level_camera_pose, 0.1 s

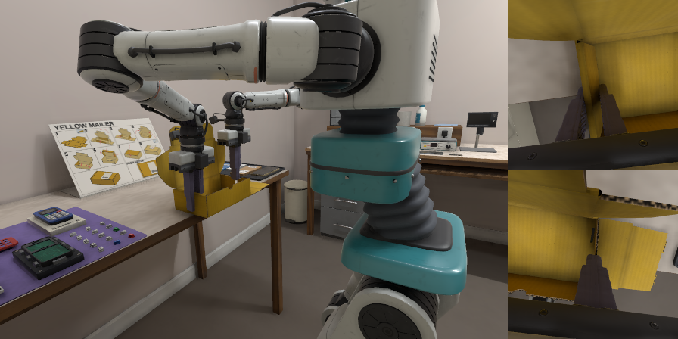R -77 238 897, -4 100 3, 55 0 84, 0. L -186 273 720, -7 100 6, 55 -1 83, 19. Base. Camera 300, -1 23 97, 100 4 0
R481559474496600503555500584000 L454568430493600506555499583019 B500500500

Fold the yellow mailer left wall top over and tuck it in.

R481560474496600503555500584000 L454569430492600505556500583000
